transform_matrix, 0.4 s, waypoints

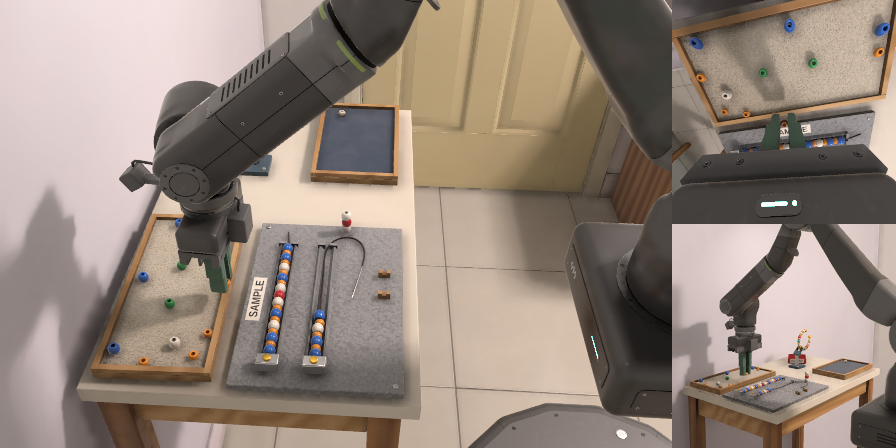R 631 5 41, 0 0 -100, -7 -100 0, 11. Base. Camera 443 575 637, 6 -75 -66, -100 -7 0
matrix: 0.998 -0.071 0.003 0.631 -0.071 -0.998 0.001 0.005 0.003 -0.001 -1.000 0.041; gripper: 0.011
base: 0.000 0.000 0.000

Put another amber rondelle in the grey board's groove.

matrix: 0.844 -0.536 0.005 0.553 -0.536 -0.844 0.001 -0.076 0.004 -0.004 -1.000 0.057; gripper: 0.008
